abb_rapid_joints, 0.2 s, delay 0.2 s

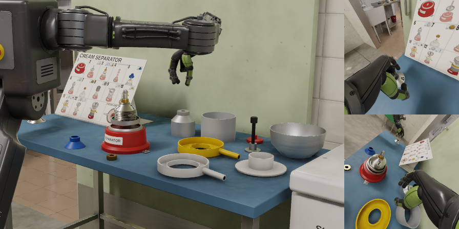R joints 81 70 -77 81 115 -71 -53, 497 -379 238, -1 0 -100, 50 87 0, 38, tips 15 20 124, 24 74 125, 6 73 125, -10 40 66, -21 39 59. L joints 78 39 -106 67 48 -29 100, 677 259 79, 24 -40 -88, -86 -51 0, 28, tips 17 -17 107, 16 -77 108, 7 -43 74, -10 -40 66, -22 -39 59. Torso joints 434. Base. Camera -1216 -840 524, 94 27 -22, 28 -96 1
T_ROB_R: MoveAbsJ [80.9,70.2,-76.9,81.3,115.2,-70.7,-53.4], vmax, fine, tool0;
T_ROB_R: g_MoveTo 38.1;
T_ROB_R: Set_thumb [14.8,20.3,124.2];
T_ROB_R: Set_index [23.6,73.7,125.1];
T_ROB_R: Set_middle [5.8,73.0,125.0];
T_ROB_R: Set_ring [-10.0,40.3,65.6];
T_ROB_R: Set_little [-21.3,38.9,59.2];
T_ROB_L: MoveAbsJ [77.5,39.4,-105.7,66.8,48.2,-29.4,99.9], vmax, fine, tool0;
T_ROB_L: g_MoveTo 27.9;
T_ROB_L: Set_thumb [16.6,-17.0,106.8];
T_ROB_L: Set_index [16.0,-76.7,108.0];
T_ROB_L: Set_middle [6.6,-43.1,74.4];
T_ROB_L: Set_ring [-10.1,-40.3,66.0];
T_ROB_L: Set_little [-21.7,-39.1,59.4];
Set_torso [433.7];
Set_base [0.0,0.0,0.0];

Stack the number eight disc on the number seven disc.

T_ROB_R: MoveAbsJ [81.0,70.2,-76.9,81.4,115.2,-70.8,-53.4], vmax, fine, tool0;
T_ROB_R: g_MoveTo 38.3;
T_ROB_R: Set_thumb [15.4,19.7,123.6];
T_ROB_R: Set_index [23.6,73.8,125.1];
T_ROB_R: Set_middle [5.7,73.2,125.0];
T_ROB_R: Set_ring [-10.1,40.5,65.7];
T_ROB_R: Set_little [-21.0,38.9,59.2];
T_ROB_L: MoveAbsJ [73.9,35.4,-105.8,53.9,51.6,-25.5,98.3], vmax, fine, tool0;
T_ROB_L: g_MoveTo 27.7;
T_ROB_L: Set_index [15.7,-76.8,108.1];
T_ROB_L: Set_middle [6.6,-43.1,74.5];
T_ROB_L: Set_ring [-10.1,-40.4,65.9];
T_ROB_L: Set_little [-21.5,-39.1,59.4];
Set_torso [432.7];
